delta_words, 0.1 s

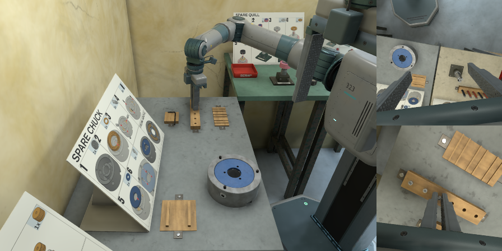R 27 613 970, 0 100 0, 36 0 -93, 9. L 221 234 342, 0 100 0, 32 0 -95, 128. Base. Camera 648, 0 59 80, 100 0 0

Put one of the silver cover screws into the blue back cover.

R right 2 up 37 near 7 ccw 1 close 9 L right 0 B500500500
